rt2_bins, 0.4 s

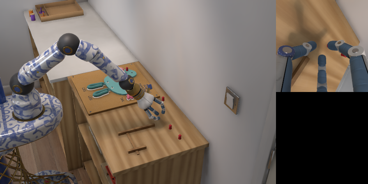R 665 -248 62, 58 -22 -78, 12 -93 35, 26, tips 0 -21 147, 18 11 147, -18 11 146. Base. Camera 45 -1510 1151, 31 77 -56, 92 -38 -2

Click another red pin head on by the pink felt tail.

0 135 98 118 134 116 103 208 128 128 128 128 128 128 128 128 128 128 128 128
